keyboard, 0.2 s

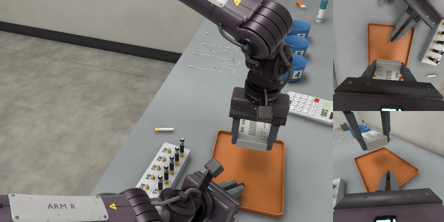R 145 609 493, 66 44 61, 68 0 -74, 9. L 186 541 569, 0 100 0, -97 0 26, 64. Camera 642, 0 63 78, 100 0 0

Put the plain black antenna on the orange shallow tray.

R> f3 z10 L> x10
